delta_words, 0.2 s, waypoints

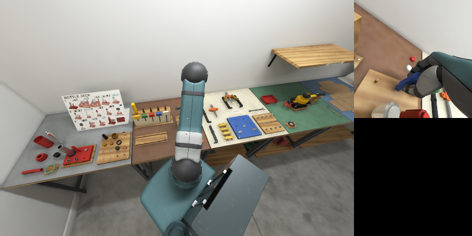R 82 776 679, 0 100 0, 11 0 99, 19, tips 15 29 125, 21 64 126, 4 64 125. Base. Head -46 52. Camera 866, 0 79 62, 100 0 0

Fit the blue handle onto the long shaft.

R left 2 up 35 tipaway 0 close 15t502523492i499484494m500493497 B500500500 E501500
